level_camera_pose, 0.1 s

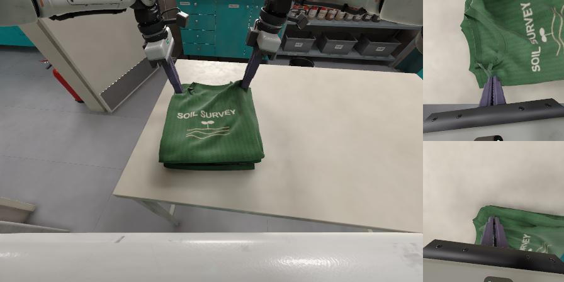R 119 323 474, -18 98 0, 0 0 -100, 4. L -117 339 464, 17 98 0, 0 0 -100, 3. Base. Head 0 55. Camera 1224, 0 82 57, 100 0 0
R530581369482598500500500400004 L471585366517598500500500400003 B500500500 E500500

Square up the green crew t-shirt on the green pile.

R530581369482598500500500400005 L471585365517598500500500400006
